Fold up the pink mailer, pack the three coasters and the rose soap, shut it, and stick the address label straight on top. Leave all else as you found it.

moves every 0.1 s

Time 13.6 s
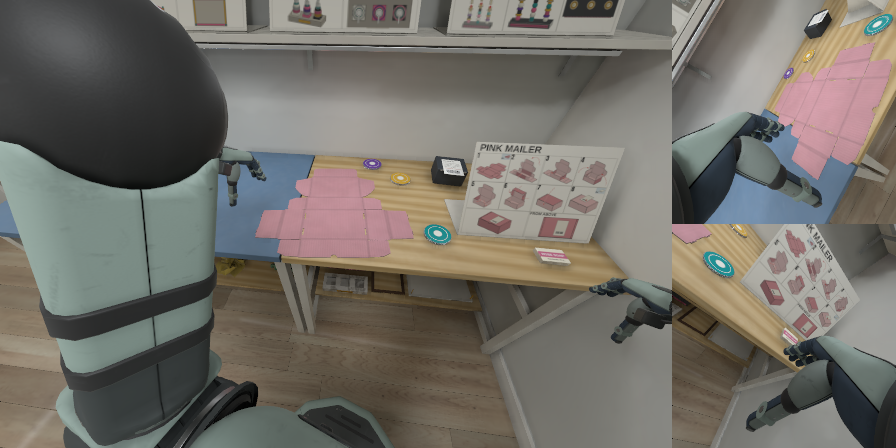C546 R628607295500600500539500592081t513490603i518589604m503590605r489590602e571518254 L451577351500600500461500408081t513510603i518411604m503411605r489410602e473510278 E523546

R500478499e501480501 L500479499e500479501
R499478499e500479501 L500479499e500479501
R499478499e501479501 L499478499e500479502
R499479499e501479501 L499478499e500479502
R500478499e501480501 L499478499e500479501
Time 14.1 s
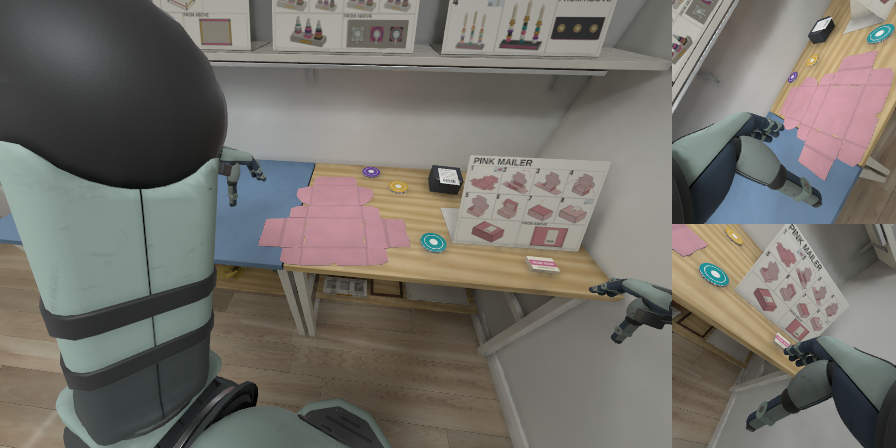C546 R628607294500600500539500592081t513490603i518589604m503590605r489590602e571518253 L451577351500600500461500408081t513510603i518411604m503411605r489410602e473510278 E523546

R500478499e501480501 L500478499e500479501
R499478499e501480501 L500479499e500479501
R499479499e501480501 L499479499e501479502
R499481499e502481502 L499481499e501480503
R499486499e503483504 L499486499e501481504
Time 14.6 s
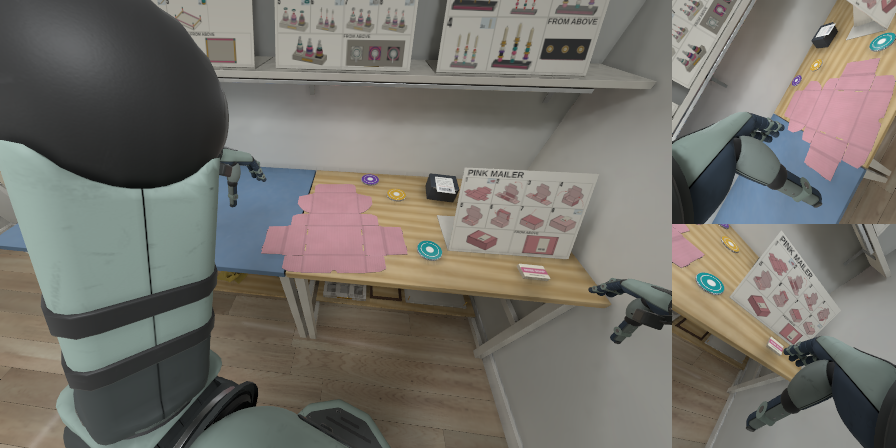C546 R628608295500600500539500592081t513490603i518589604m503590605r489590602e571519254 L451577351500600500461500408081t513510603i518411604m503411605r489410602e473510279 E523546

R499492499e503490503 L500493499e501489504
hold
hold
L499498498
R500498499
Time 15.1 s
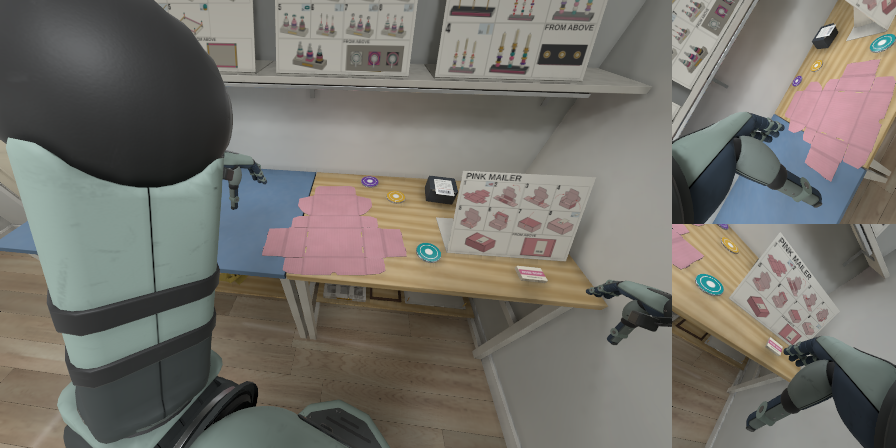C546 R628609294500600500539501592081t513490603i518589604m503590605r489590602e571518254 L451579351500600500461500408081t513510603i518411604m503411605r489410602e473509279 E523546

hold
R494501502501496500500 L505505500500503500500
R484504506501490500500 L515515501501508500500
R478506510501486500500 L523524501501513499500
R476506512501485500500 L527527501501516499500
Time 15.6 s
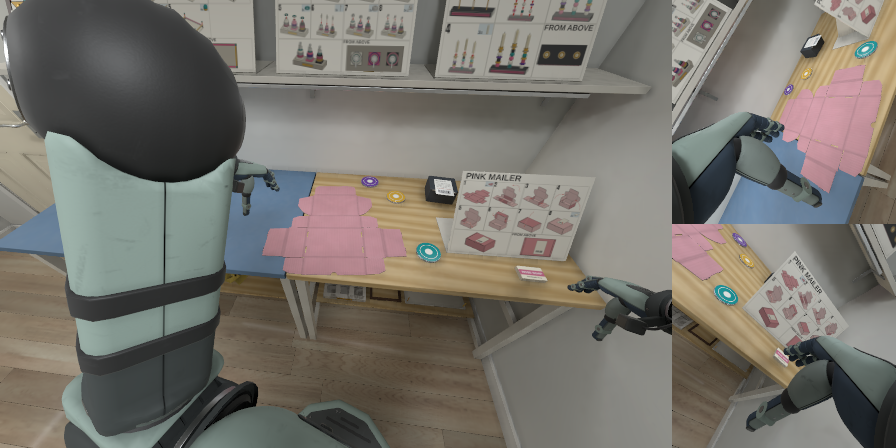C546 R621611298499600501525499597081t513490603i518589604m503590605r489590602e572518255 L458586351501600501449501414081t513510603i518411604m503411605r489410602e474511282 E523546

R475506511501484499500 L530529501500517499500
R474506511501484500500 L530529501501517499500
R475506510501484500500 L530530501501517499500
R475507510502484500500 L530530501501517499500
R475507511502484500500 L531530502501517499500
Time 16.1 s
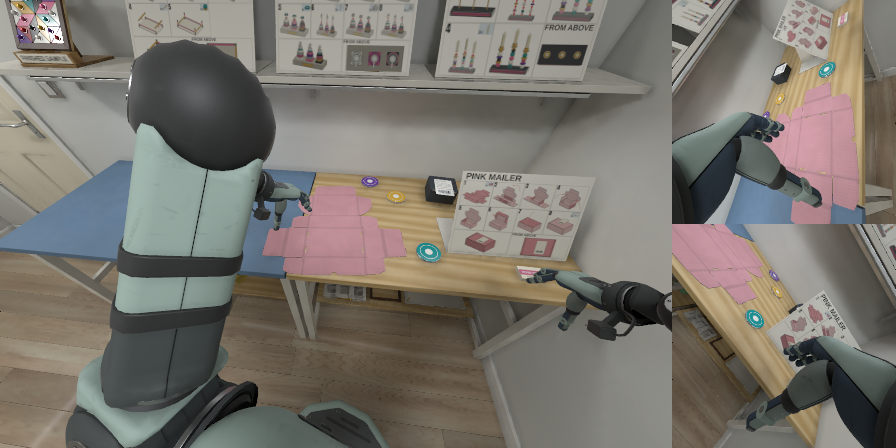C546 R610614303500600503499497600081t513490603i518589604m503590605r489590602e572520257 L472600352502600502427503432081t513510603i518411604m503411605r489410602e476516291 E523546

R475506511501484500500 L530530502501517499500e501515521
R476506511501483500500 L530530501501516499500e499515520
R475506511501483500500 L529529501501516499500
R476506510501485500500 L526525500501515499500
R478506509501487500500 L522521500501512499500
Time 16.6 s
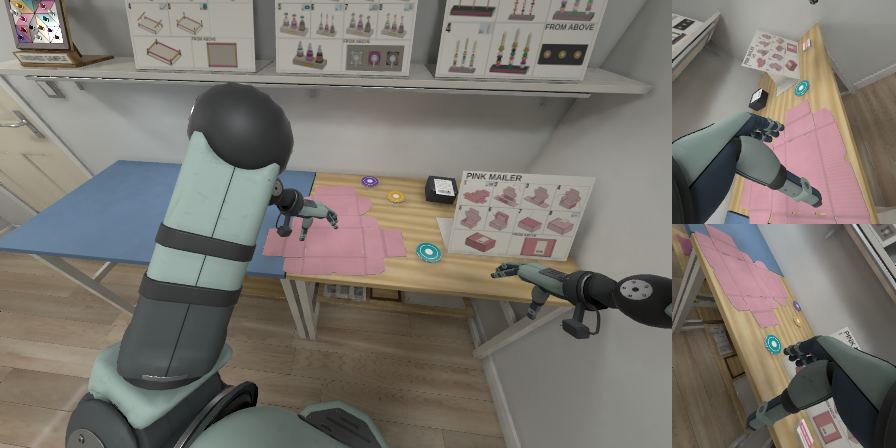C546 R597618309499600504470496595081t513490603i518589604m503590605r489590602e571523260 L488615353504600502410505456081t513510603i518411604m503411605r489410602e477524301 E523546

R485504506501490500500 L514513500500508499500
L506505499
R498499499
hold
hold
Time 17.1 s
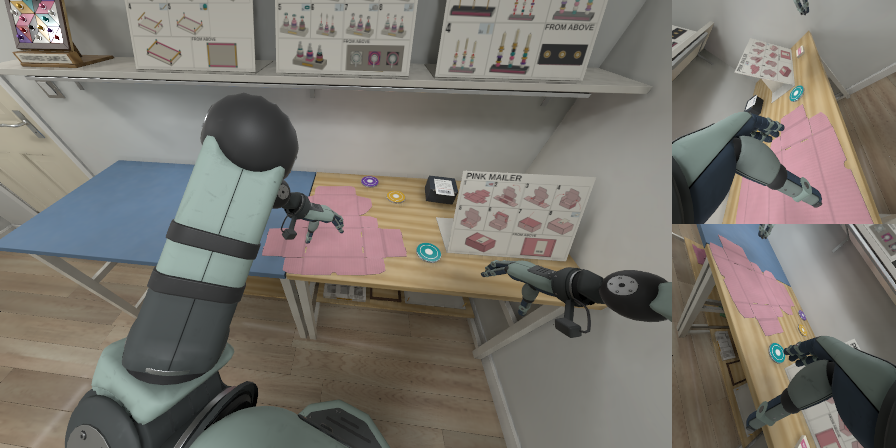C546 R593619311498600505462495592081t513490603i518589604m503590605r489590602e571524262 L492619353505600502408506462081t513510603i518411604m503411605r489410602e477527304 E523546

hold
hold
L498499499
hold
hold
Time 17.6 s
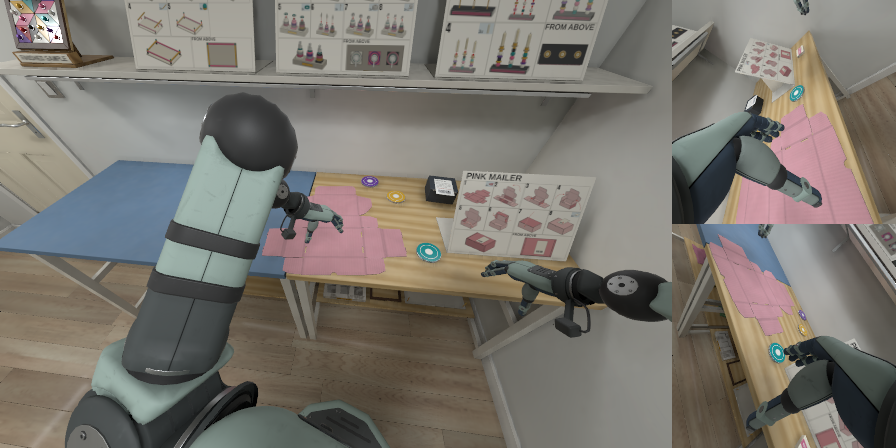C546 R593619311498600505462495592081t513490603i518589604m503590605r489590602e571524261 L491619353505600502408506462081t513510603i518411604m503411605r489410602e477527304 E523546

hold
hold
B501500501
B506501506
B515503516
B525505527
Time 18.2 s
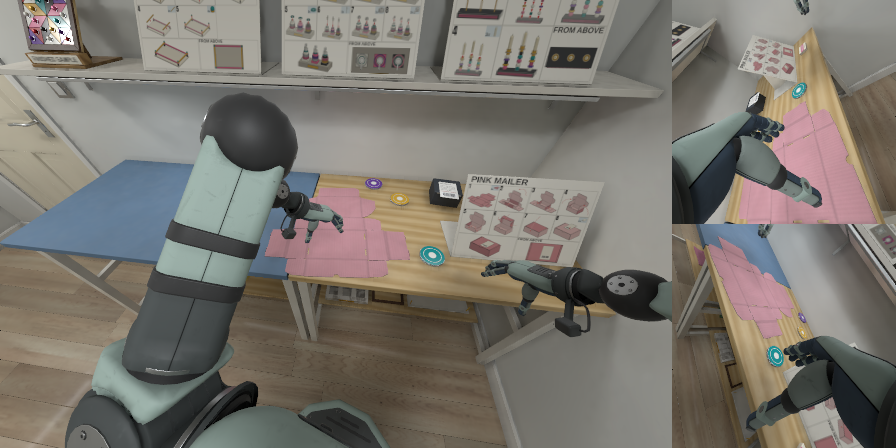C546 R593618312498600505462494592081t513490603i518589604m503590605r489590602e572525262 L491618354505600502408506462081t513510603i518411604m503411605r489410602e478527305 E523546

L499502504500500500500 B534506537
B542508545
L499501501 B547510551
R498499499 B549510554
B550510555
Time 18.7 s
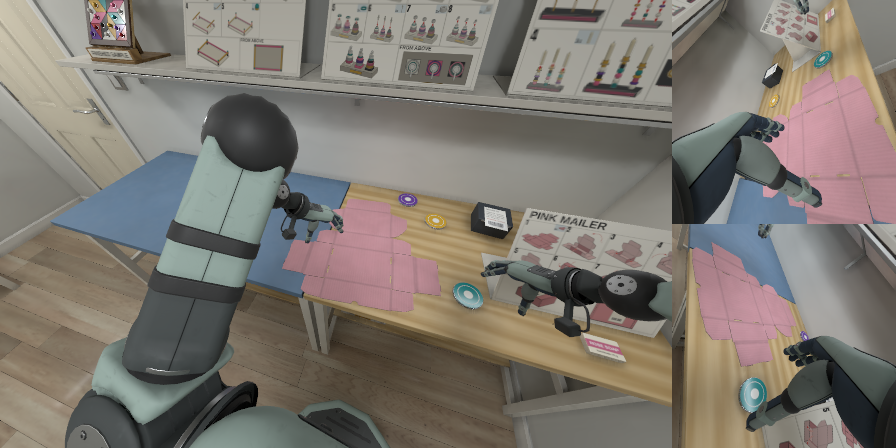C546 R593619311498600505462495592081t513490603i518589604m503590605r489590602e571524257 L491619353505600502408505462081t513510603i518411604m503411605r489410602e478527301 E523546

B549510554
B545510549
B540508544
B533506535
B524504525
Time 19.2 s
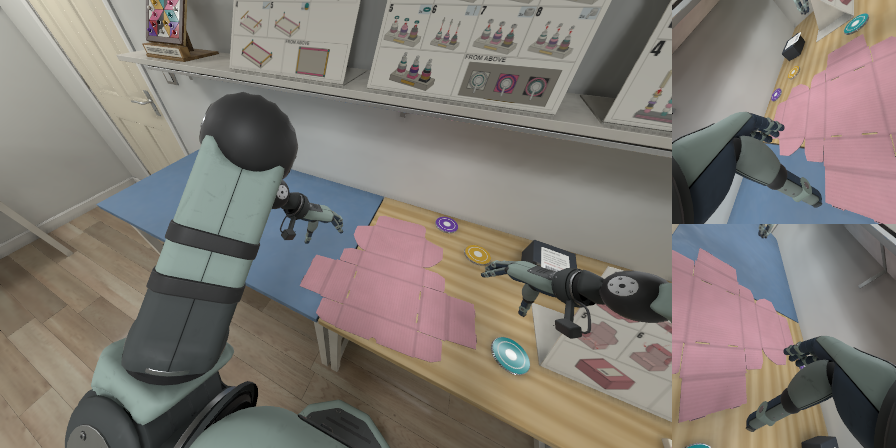C547 R593619310498600504462495592081t513490603i518589604m503590605r489590602e571524258 L491619352505600502408506462081t513510603i518411604m503411605r489410602e477527301 E523546

B514503515
hold
hold
hold
hold
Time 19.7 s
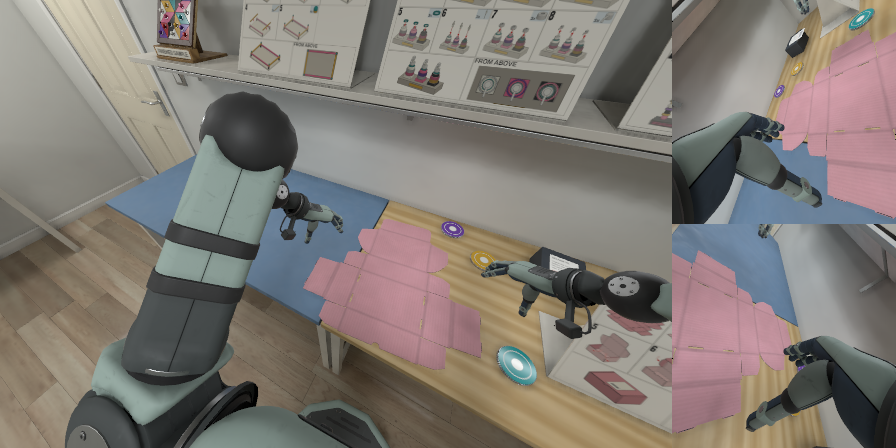C546 R593618311498600505462495592081t513490603i518589604m503590605r489590602e571524262 L491618353505600502408506462081t513510603i518411604m503411605r489410602e477527304 E523546

hold
hold
hold
hold
hold
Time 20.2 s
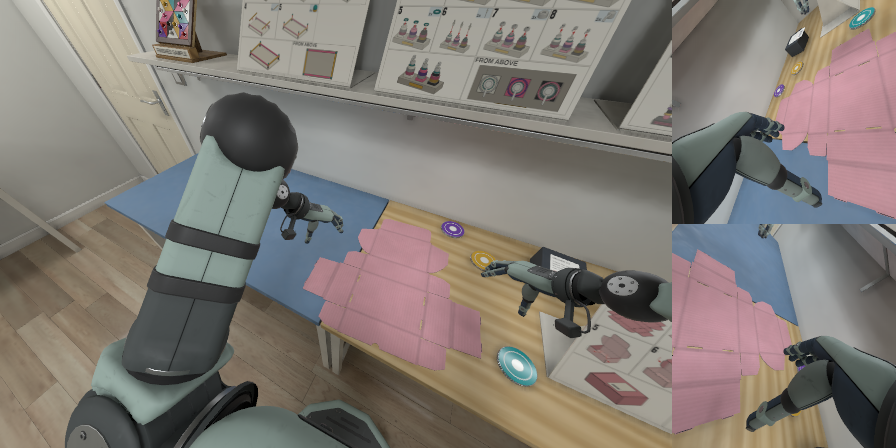C546 R593619311498600505462495592081t513490603i518589604m503590605r489590602e571524261 L491619353505600502408506462081t513510603i518411604m503411605r489410602e477527303 E523546

hold
E499500
E484505
E456514
E424524
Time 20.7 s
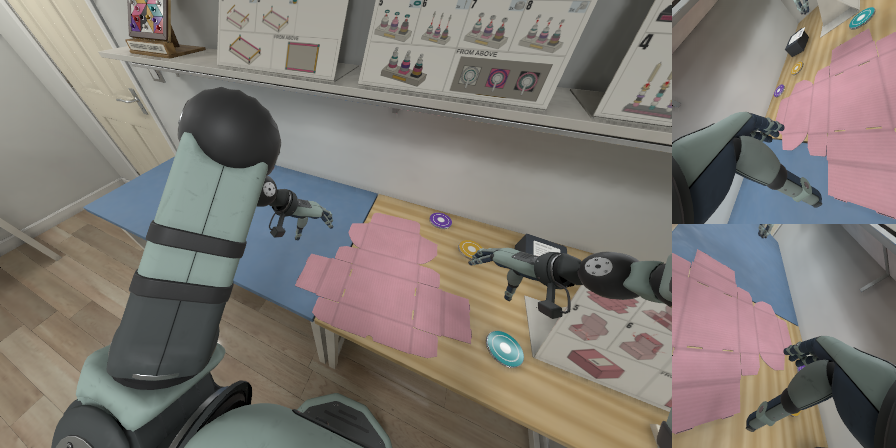C548 R585618320498600505454495588081t513490603i518589604m503590605r489590602e568524268 L480618352505600502412506454081t513510603i518411604m503411605r489410602e470527301 E518548

E404530
E404530
E426524
hold
hold
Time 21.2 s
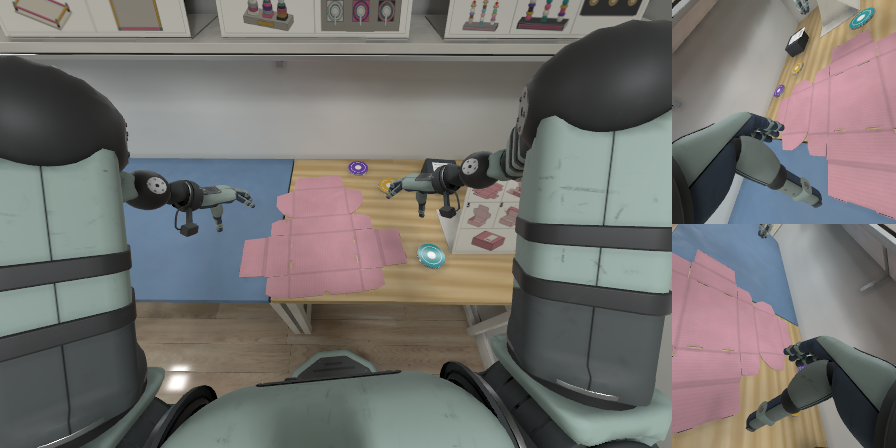C555 R544616348496600503423495563081t513490603i518589604m503590605r489590602e548521294 L434616337504600504437506423081t513510603i518411604m503411605r489410602e445524286 E495555

hold
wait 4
Lm500501500
Li498500500m500513500r500507501
Li497500500m500540488r500532497
Li496500500m501547471r501553476
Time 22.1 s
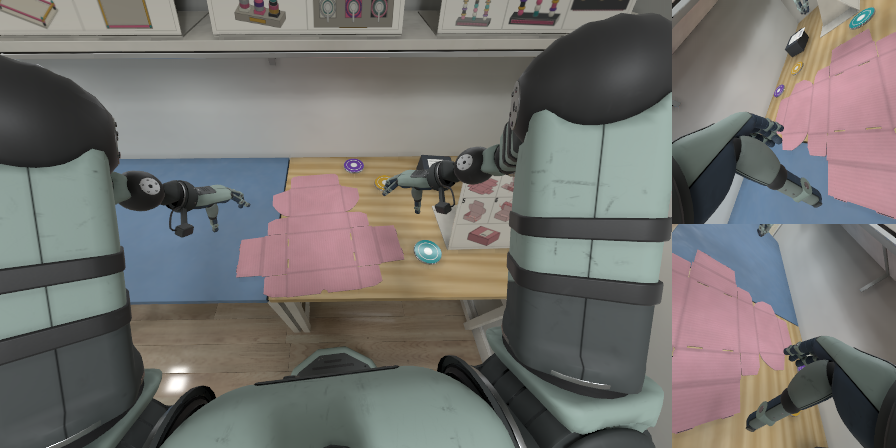C556 R542616348496600503422495563081t513490603i518589604m503590605r489590602e547521294 L433616336504600504437506422074t513510603i516411604m503437601r489429602e444524286 E494555

Li497500500m502537460r502548460
Li498500500m502517468r502526458
Lr501506474
Lr501499490
Lr500499496
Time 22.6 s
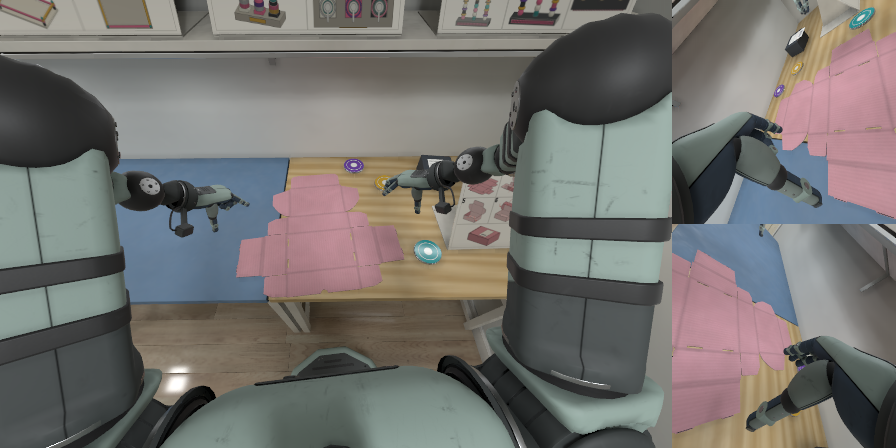C556 R542616348496600503422495563081t513490603i518589604m503590605r489590602e547521294 L433616336504600504437506422061t513511603i513411604m505463563r492466556e444524286 E494555

Rm500499500 Lm500500499
Ri498500500m500487500r500493501
Ri497500500m500460488r500468497
Ri496500500m501453471r501447476
Ri497500500m502463460r502453458
Ri498500500m502483468r502475460
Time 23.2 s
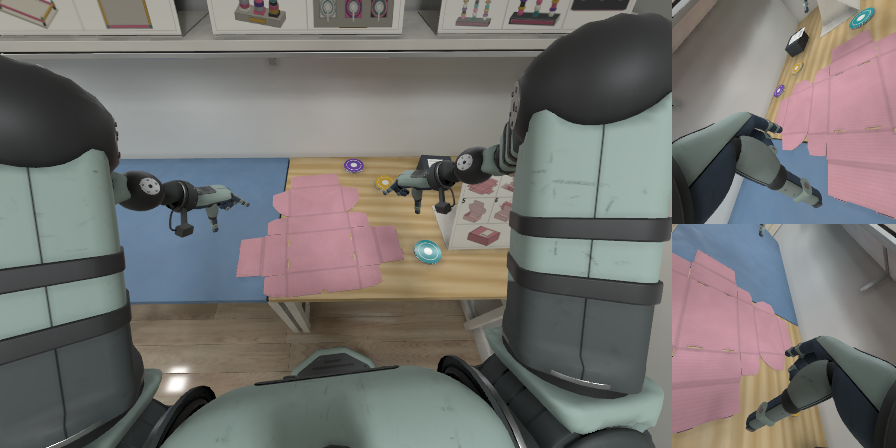C556 R542616348496600503422495563062t513490603i514589604m505539573r491535573e547521294 L433616336504600504437506422061t513511603i513411604m505463563r492466556e444524286 E494555

Rr501494477
hold
Rr500500495
R497504502500497500500t500503501i500497501m500500499 L502504503500503500500t500497501i500503501
R491512509500491500500t500506501i500493501 L506512510500509500500t500493501i500507501
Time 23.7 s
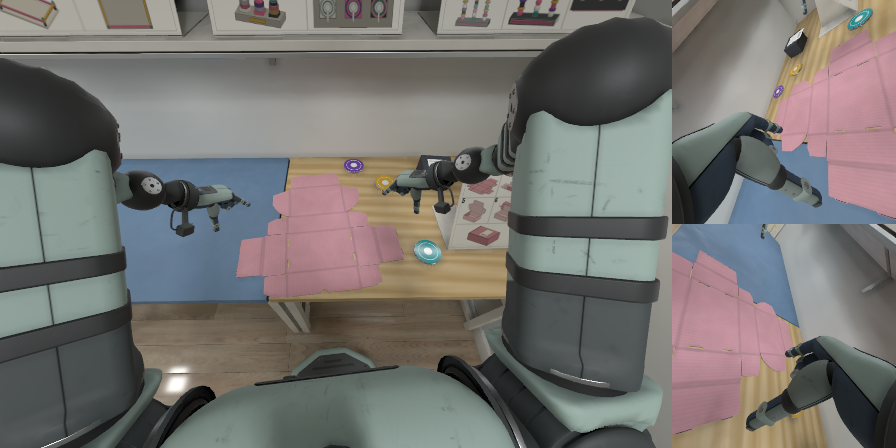C556 R542616349496600503421495561060t513490603i513588604m505537563r492534557e547522295 L433616337504600504436506423060t513510603i513412604m505463563r492466556e444525287 E494555

R487518515500486500500t500509499i500490498 L508519517500514500500t500491499i500510498
R485522518500484500500t500511494i500489493 L509522521500516500500t500490494i500510493
R484522518500483500500t500511489i500490489 L510522521500517500500t500489489i500510489
R484522517500483500500t500511488i500491489 L511522519500517500500t500489488i500509489
R485521516501483500500t500508497i500497499 L511522519500516500500t500492497i500504499
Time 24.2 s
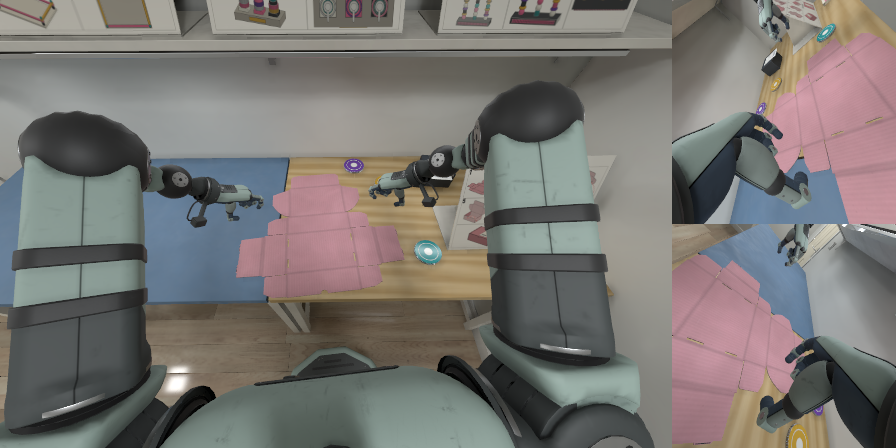C556 R533628358495600501406495534033t513508594i513570594m505537563r492534556e550536305 L438628348505600502416505446033t513492594i513430594m505463563r492466556e437538294 E494555

R484523516501483500500t500513499i501488496m500500498r500500498 L511524519501516500500t500488499i501512497m500500498r500500498
R483528517500484500500t500500498i500499498m500499500r500500499 L511528520501516501500t500500498i500501498m499500500r500501500
R482533518500484500500t500502499i500497499m500500499 L512533521500516501500t500498499i500503499m500500499
R483538515500487500500t500495497i499505498m500500501r500500501 L513538519500512500500t500505498i499495498m500500501r500500501
R485540511501492500500t500498498 L512540514500507500500t500501498
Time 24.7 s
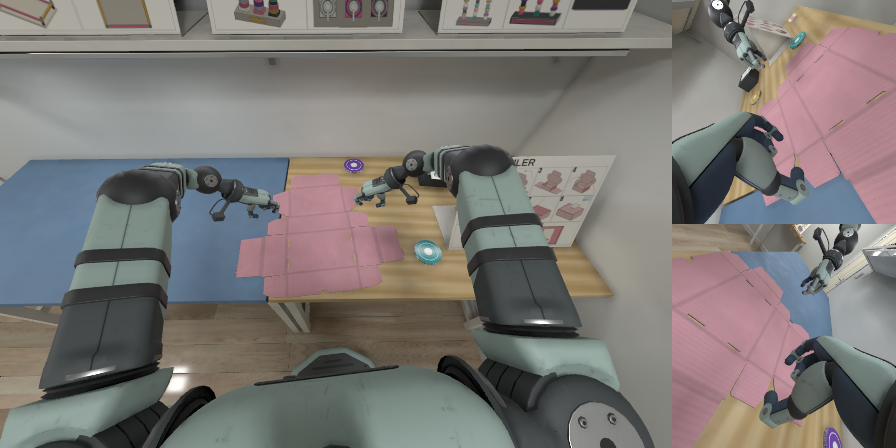C556 R524646367495600500400495508028t513511593i513567592m505537562r492534555e555561314 L445646358505600501405505470028t513489593i513433593m505463562r492467555e429562301 E494555

R488536506501497500500i500502498 L510536508501503500500
R490529502 L508529503t500500498
R494519500 L505518501
L503507499
R500501498 L501501498
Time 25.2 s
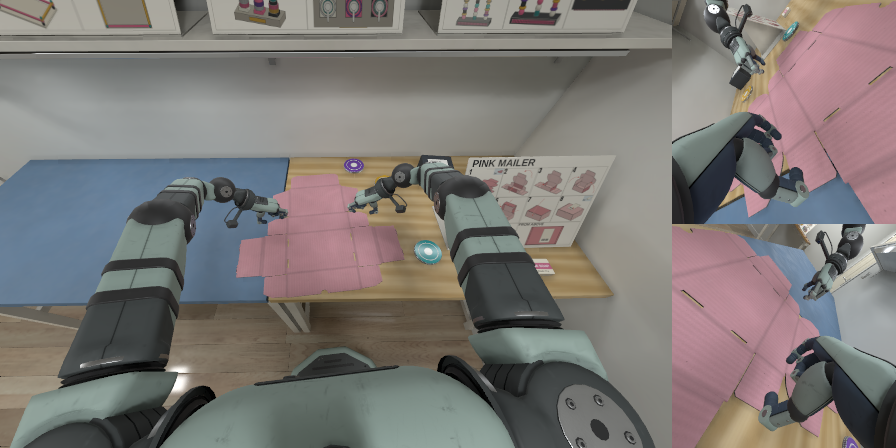C556 R521657370495600500400495506030t513510591i513568591m505537562r492534556e556577315 L447657361505600501404505471029t513489591i513431591m505463562r492466555e427577301 E494555

hold
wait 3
R499498496 L502498496
R499498495 L503498496
hold
hold
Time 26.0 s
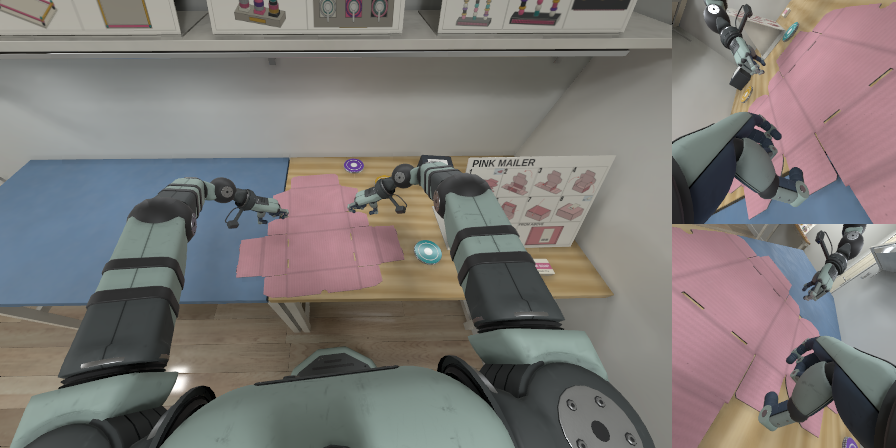C556 R521657369495600500400495507030t513510591i513568591m505537562r492534556e555576315 L448656361505600502404505471029t513489591i513431591m505463562r492466555e428576301 E494555

L500499497i501501501
Li505507504
hold
Li505513496
Li502514495
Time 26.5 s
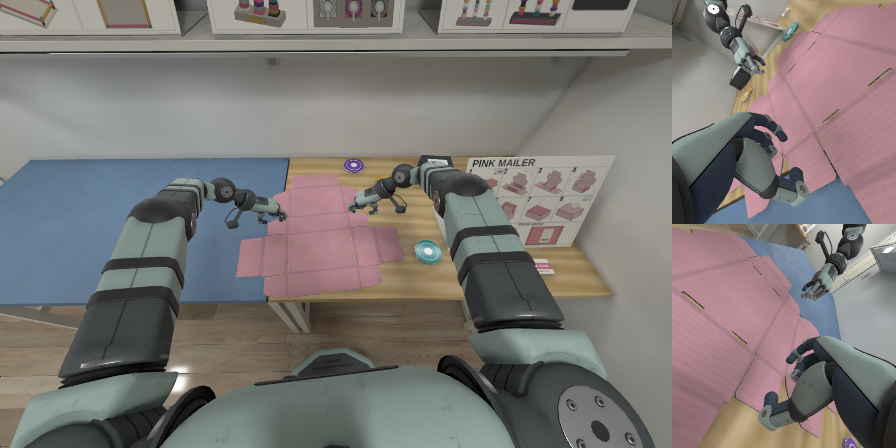C556 R521657369495600500400495506030t513510591i513568591m505537562r492534556e555576315 L448657361505600502404505471024t513489591i519442592m505463562r492466555e428576301 E494555

Li501513494
Li500511493
Li499511492
Li499510492
Li499509494
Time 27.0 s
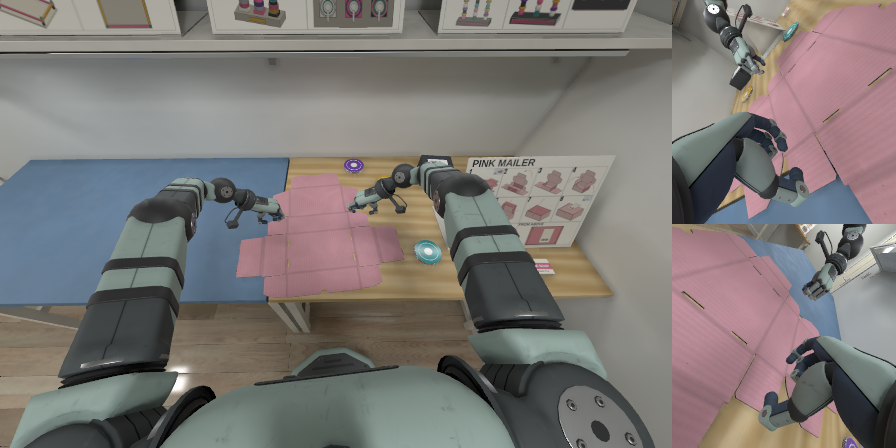C556 R521657369495600500400495506030t513510591i513568591m505537562r492534556e555576315 L448656361505600502404505471015t513489591i518460582m505463562r492466555e428576301 E494555

Li499508494
Li499508494
Li499507494
Ri504495503 Li499507494
Ri505493504 Li499506494
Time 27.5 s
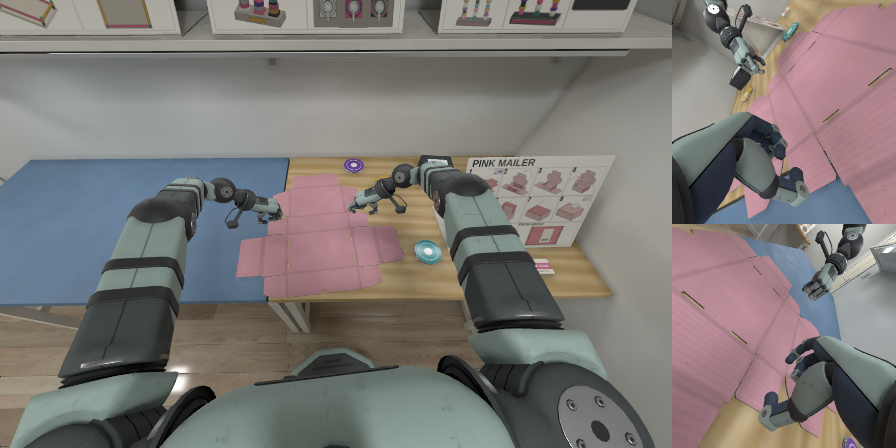C556 R521657369495600500400495506029t513510591i515566593m505537562r492534556e555576315 L448657361505600502404505471010t513489591i517471573m505463562r492466555e428576301 E494555

Ri505490500
Ri503487495
Ri501487495
Ri500488494
Ri499489493
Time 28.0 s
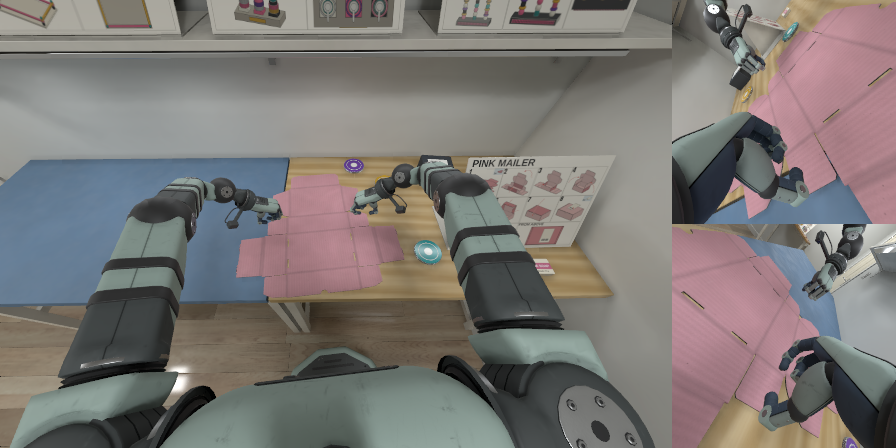C556 R521657369495600500400495506020t513510591i519548588m505537562r492534556e555576315 L448657361505600502404505471008t513489591i516474570m505463562r492466555e428576301 E494555

Ri499490492
Ri499491492
Ri499492494
Ri499492494
Ri499493495
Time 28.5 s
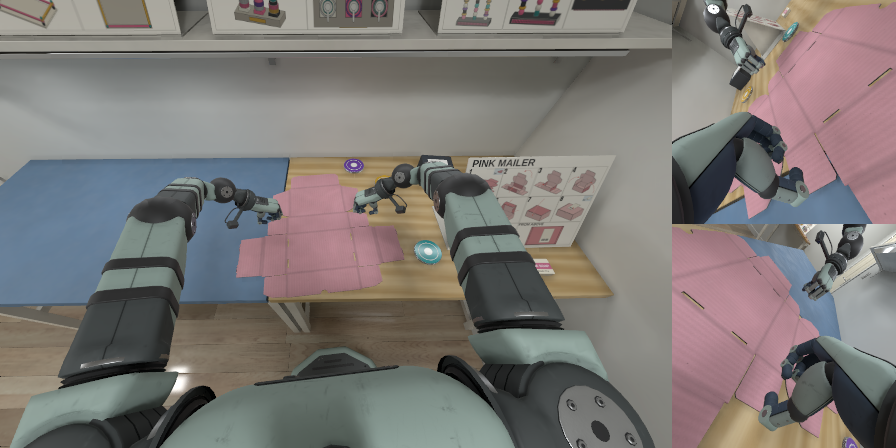C556 R521657369495600500400495506013t513510591i517536578m505537562r492534556e555576315 L448657361505600502404505471008t513489591i516474570m505463562r492466555e428576301 E494555

Ri499493494
R501500497i499493494 L500500497
R504507498 L495507497
R508515499i500497497 L491514497
R510520499500499500500 L488518496
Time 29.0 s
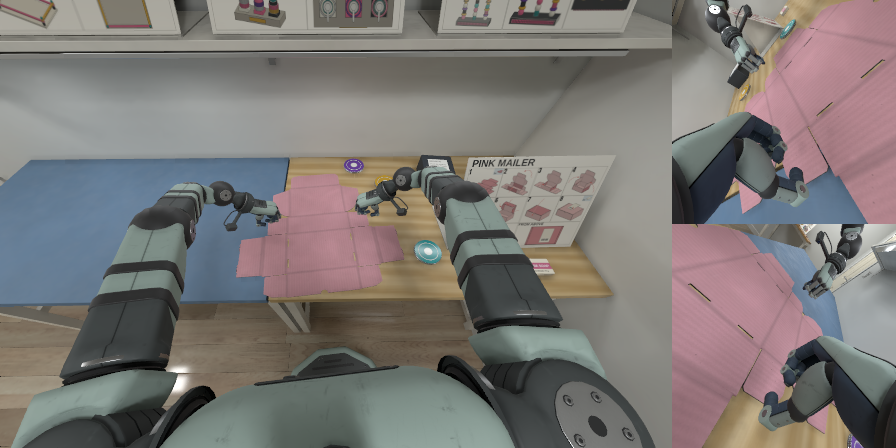C556 R522660369495600500400495506009t513510591i516527570m505537562r492534556e557580315 L446660361505600502404505471008t513489591i516474570m505463562r492466555e425581300 E494555

R509519499 L489517497
R507515498 L493514497
R503510497 L497510496
R500505497 L500505496
hold
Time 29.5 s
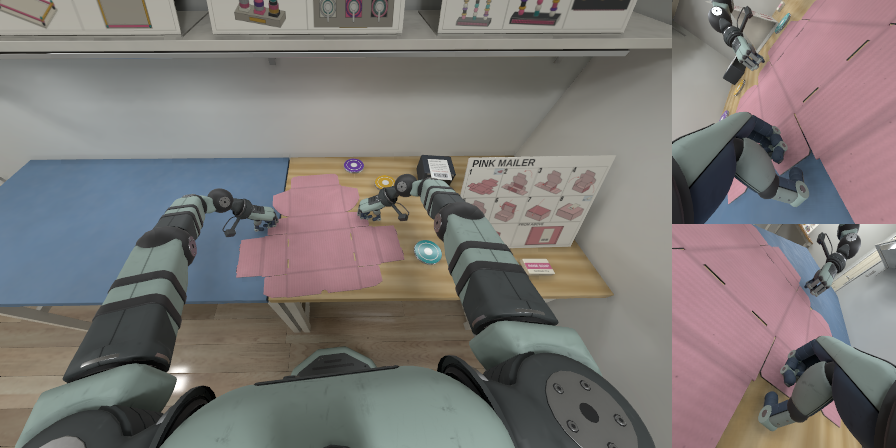C556 R525667370495600500400495505009t513510591i516526570m505537562r492534556e560592312 L442667361505600502404505471008t513489591i516474570m505463562r492466555e421592297 E494555

hold
R500498497
hold
hold
R500498496
L502498496
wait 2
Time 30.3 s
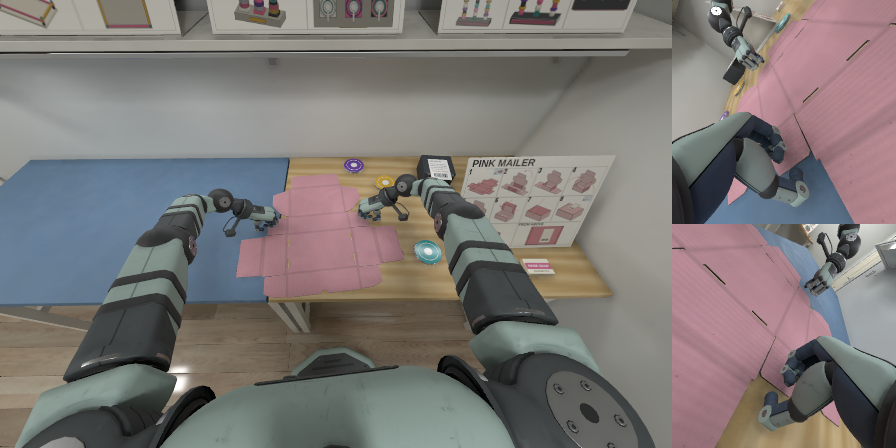C556 R525667370495600500400495506009t513510591i516526570m505537562r492534556e560591312 L442667360505600502404505471008t513489591i516474570m505463562r492466555e422591297 E494555

L501498497
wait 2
R500500497 L501500496
R500501497 L501501496
R500502497 L501502497
R499501496 L501502497
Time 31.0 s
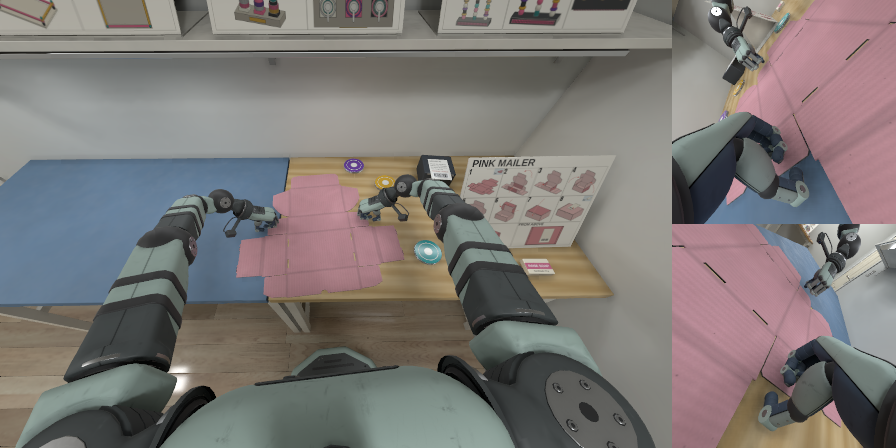C556 R525668370495600500400495505009t513510591i516526570m505537562r492534556e560593312 L442667360505600502404505471008t513489591i516474570m505463562r492466555e422592297 E494555

R498502496 L502502497
R496501496 L504502497
R495502496 L506501497
R493501496 L508501498
R492502496 L509501498
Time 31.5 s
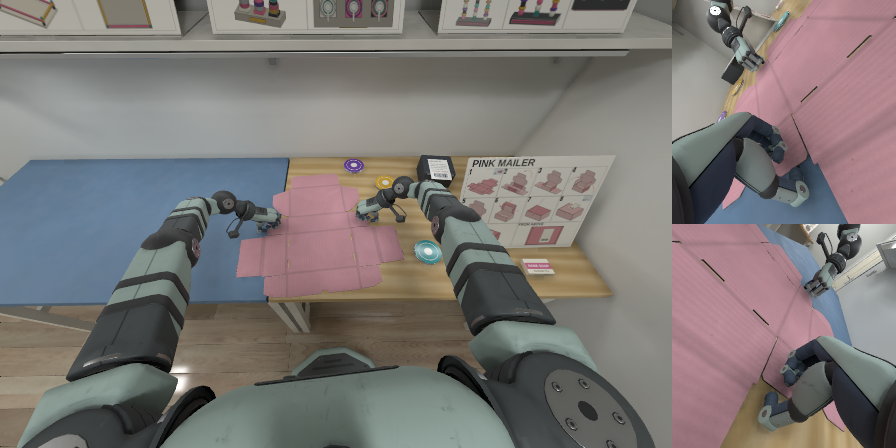C556 R523669370495600500400495505009t513510591i516526570m505537562r492534556e559593312 L444669361505600502404505471008t513489591i516474570m505463562r492466555e423594297 E494555

R493502496 L508502498
R494502496 L506502498
L505502497
hold
hold
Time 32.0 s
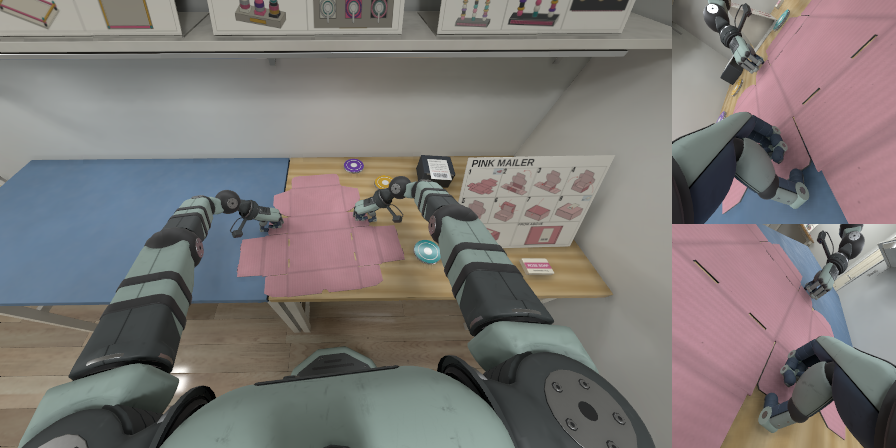C556 R521669370495600501400495506010t513509591i516526570m505537562r492534556e558593313 L446669362504600502404505471009t513491591i516474570m505463562r492466555e424593298 E494555

R495499497 L505499498
R494495497 L507495498
R494492497500500501500 L507492498
R495490496 L506490498
R494488495 L506487497
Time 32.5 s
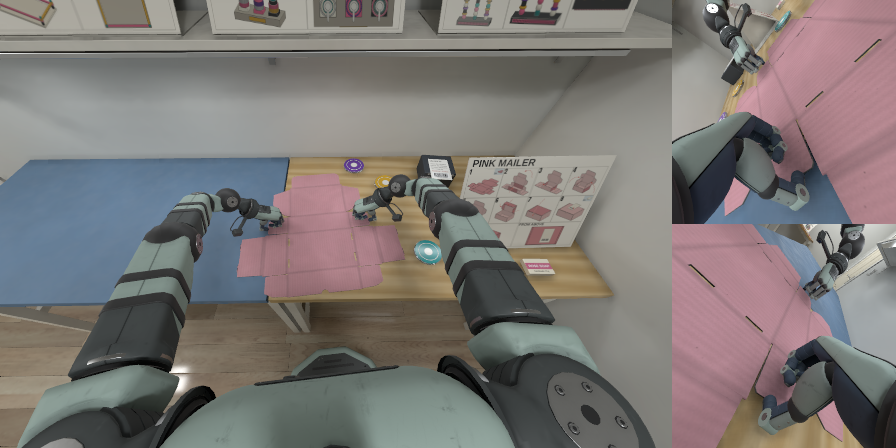C556 R521667369495600500400495506012t512507592i516526570m505537562r492534556e557589313 L447667361504600501404505471011t513493592i516474570m505463562r492466555e425590298 E494555

R493486496 L507486497
R492484496 L509484497
R490484496 L511484498
R488483496 L513483499
R486483495 L515483499
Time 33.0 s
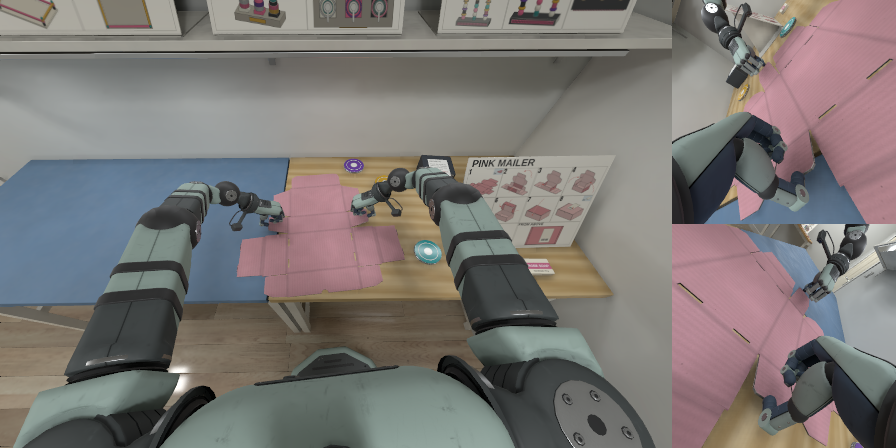C556 R518660369495600501400495506012t512507592i516526570m505537562r492534556e554580315 L449660362504600502404505471012t512493592i516474570m505463562r492466555e428580301 E494555

R483484495 L517484499
R482487495 L519487499
R480490495 L520490499
R479494495 L522494500
R478498496 L522498500
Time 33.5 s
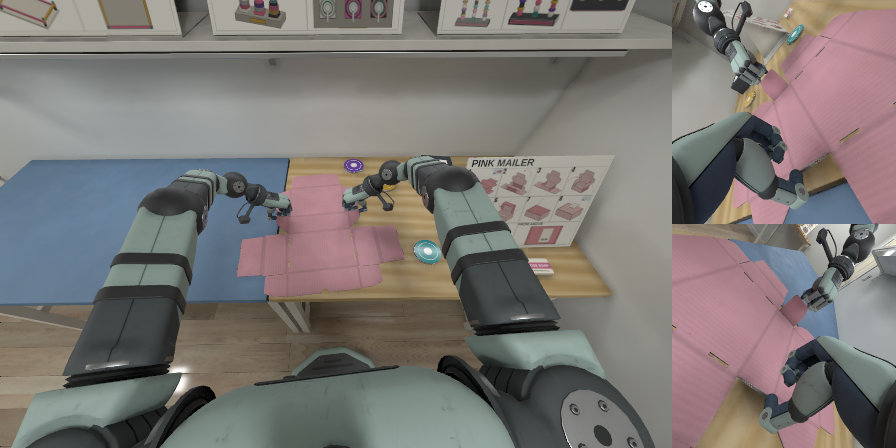C556 R510653369495600501400495506010t512509591i516526570m505537562r492534556e548571316 L457652363504600502404505471010t512491591i516474570m505463562r492466555e435572304 E494555

R479503496499501502500 L521503501500499499500
R479507497500505505500 L521507502501495495500
R480510499500510509500 L519510503502491491500
R482513500501513511500 L517513504503488489500
R484515500501514511500 L515515504504486489500
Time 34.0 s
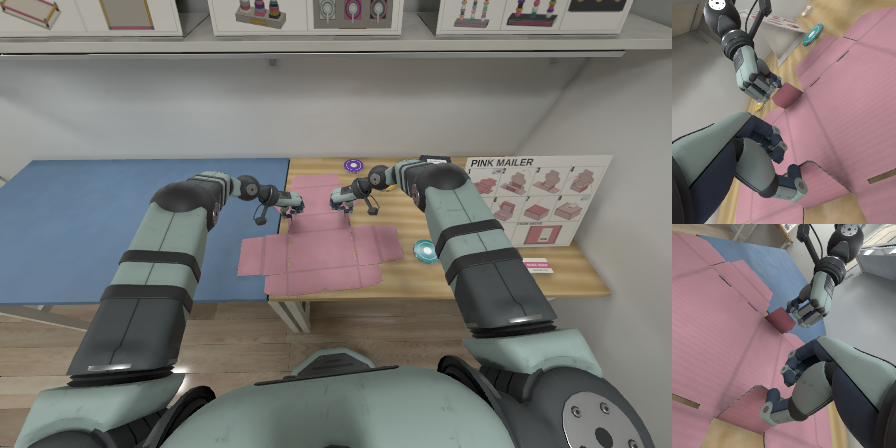C555 R499653369486599503402485517004t513515590i516526570m505537562r492534556e543570316 L468653366513599506409514462004t513485590i516474570m505463562r492466555e440570305 E494555

R486516500502514512500 L515516504505486489500
R485511500504513512500 L516510503506486489500
R488511498505513512500 L513510500507487490500
R490512497504513511500 L510512500507487491500
R493512499504511509500 L506513500506489492500
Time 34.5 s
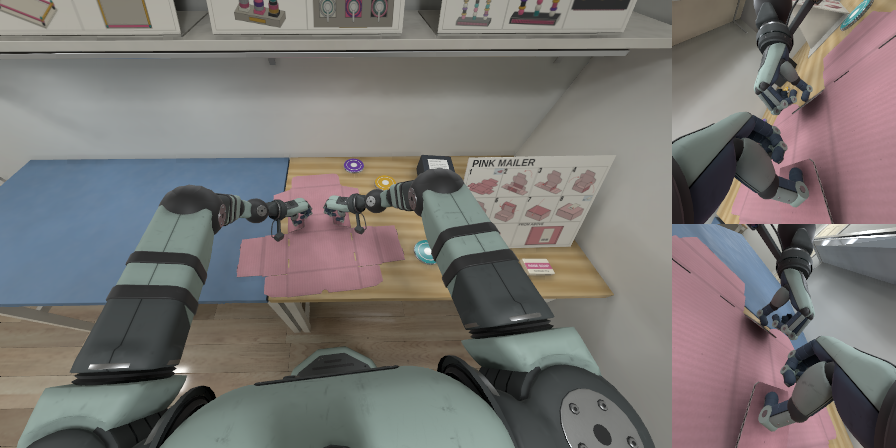C556 R492660368468594514414465538009t513510591i516526570m505537562r492534556e543573315 L475660367527594521425534443008t513490591i516474570m505463562r492466555e442573304 E494555

R495512500503509506500 L504512501505492494500
R497509500502505503500 L503509500503495497500
R499505499 L502506499
hold
L501501499500501500500
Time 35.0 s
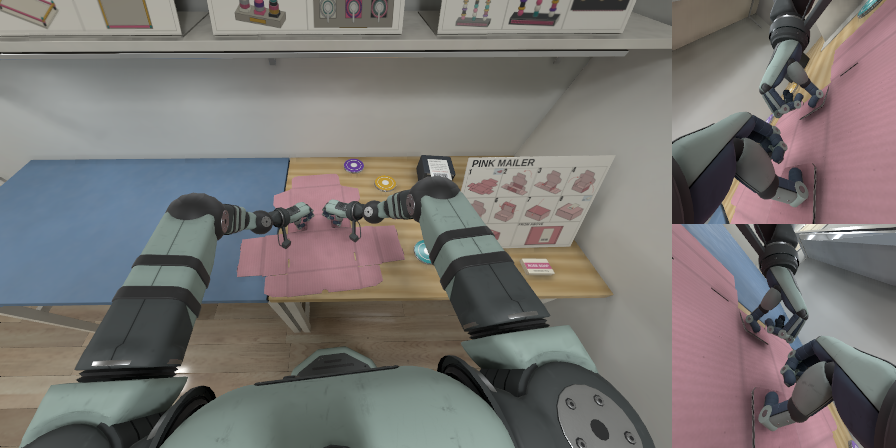C556 R490664369464591519419460543008t513511591i516526570m505537562r492534556e543577315 L477664368530591528432541439008t512489590i516474570m505463562r492466555e441576304 E494555

R502496499499497498500 L499495499498503502500
R504490498498494496500 L497490498497506504500
R505486499498493495500 L495487497496507505500
R506487498497492494500 L495488496496508505500
R505489497497492494500 L495488496496508505500
